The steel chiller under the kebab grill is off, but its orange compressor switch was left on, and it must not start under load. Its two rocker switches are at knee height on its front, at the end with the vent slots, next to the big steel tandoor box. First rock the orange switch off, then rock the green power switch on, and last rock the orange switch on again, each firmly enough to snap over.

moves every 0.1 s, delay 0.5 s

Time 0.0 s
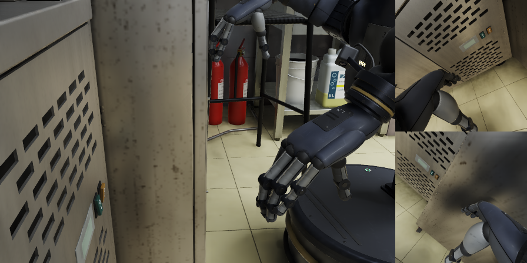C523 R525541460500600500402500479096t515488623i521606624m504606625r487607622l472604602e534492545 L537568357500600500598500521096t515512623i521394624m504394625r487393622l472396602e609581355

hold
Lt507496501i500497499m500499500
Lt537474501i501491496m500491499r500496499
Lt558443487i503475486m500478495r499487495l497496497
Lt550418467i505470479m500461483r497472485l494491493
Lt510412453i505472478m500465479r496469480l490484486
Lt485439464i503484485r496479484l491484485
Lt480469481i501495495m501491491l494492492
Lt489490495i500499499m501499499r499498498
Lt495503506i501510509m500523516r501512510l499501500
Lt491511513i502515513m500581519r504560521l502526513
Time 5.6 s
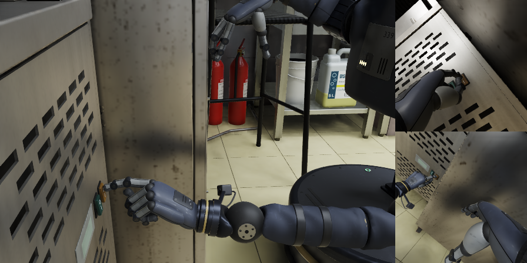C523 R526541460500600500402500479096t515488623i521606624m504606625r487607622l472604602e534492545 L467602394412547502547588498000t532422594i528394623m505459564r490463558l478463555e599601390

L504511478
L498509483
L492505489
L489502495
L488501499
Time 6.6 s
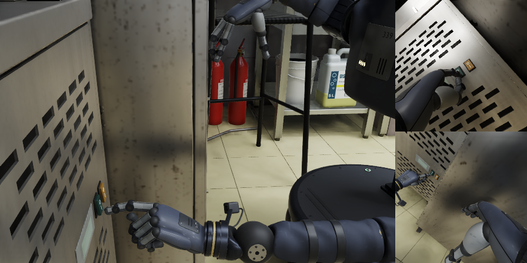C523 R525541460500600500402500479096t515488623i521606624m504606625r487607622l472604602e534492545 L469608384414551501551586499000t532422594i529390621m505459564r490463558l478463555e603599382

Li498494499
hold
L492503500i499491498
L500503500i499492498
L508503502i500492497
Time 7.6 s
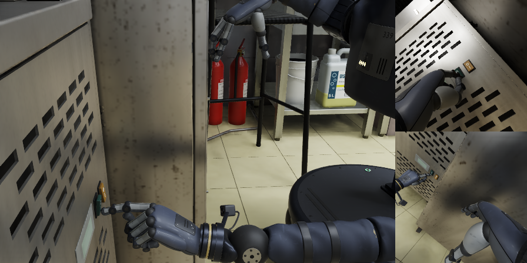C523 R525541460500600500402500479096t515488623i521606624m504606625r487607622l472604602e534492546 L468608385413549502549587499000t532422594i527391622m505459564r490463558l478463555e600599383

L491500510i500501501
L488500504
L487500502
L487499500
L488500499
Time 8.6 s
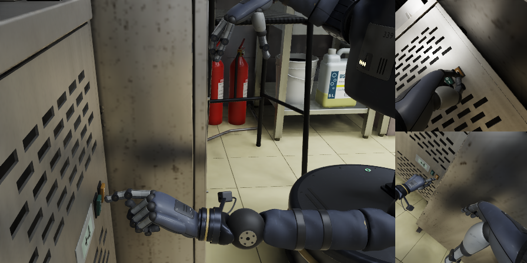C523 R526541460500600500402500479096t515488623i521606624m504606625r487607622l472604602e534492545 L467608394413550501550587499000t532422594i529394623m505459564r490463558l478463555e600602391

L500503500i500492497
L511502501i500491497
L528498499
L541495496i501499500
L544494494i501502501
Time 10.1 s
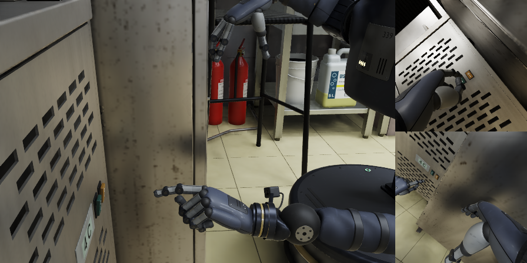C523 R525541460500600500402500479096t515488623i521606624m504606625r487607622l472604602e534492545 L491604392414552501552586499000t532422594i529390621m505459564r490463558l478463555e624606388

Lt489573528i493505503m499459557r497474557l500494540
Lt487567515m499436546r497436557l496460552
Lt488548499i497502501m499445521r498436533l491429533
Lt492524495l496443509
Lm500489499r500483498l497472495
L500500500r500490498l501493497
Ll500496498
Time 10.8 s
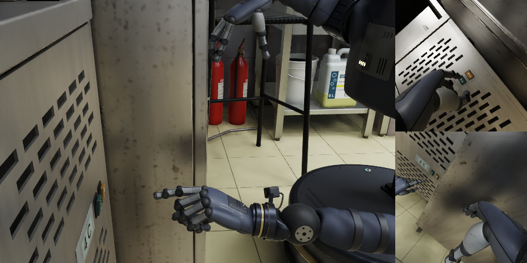C523 R525541460500600500402500479096t515488623i521606624m504606625r487607622l472604602e534492545 L491605392414552501552586499027t528463624i524392623m505451605r490464590l478469570e624606388

hold
hold
Ll500499500
hold
Ll499499499
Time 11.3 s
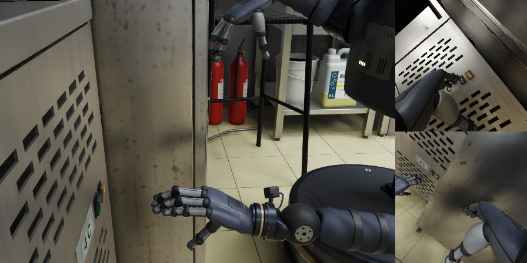C523 R525541460500600500402500479096t515488623i521606624m504606625r487607622l472604602e534492545 L491604392414552501552586499096t515512623i521394624m504394625r487396622l473400604e624606388

hold
hold
Ll500499500
hold
hold
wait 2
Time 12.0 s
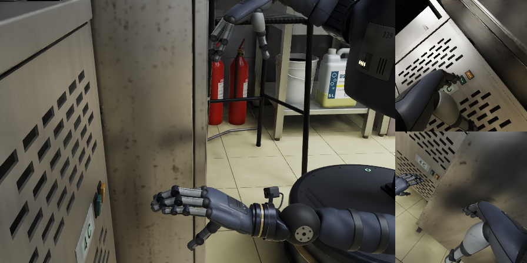C523 R525541460500600500402500479096t515488623i521606624m504606625r487607622l472604602e534492545 L491605392414552501552586499096t515512623i521394624m504394625r487393621l472397602e624606388

hold
hold
hold
hold
hold
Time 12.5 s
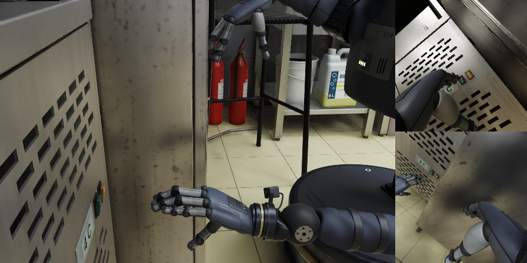C523 R525541460500600500402500479096t515488623i521606624m504606625r487607622l472604602e534492545 L491605392414552501552586499096t515512623i521394624m504394625r487393621l472396602e624606388

done
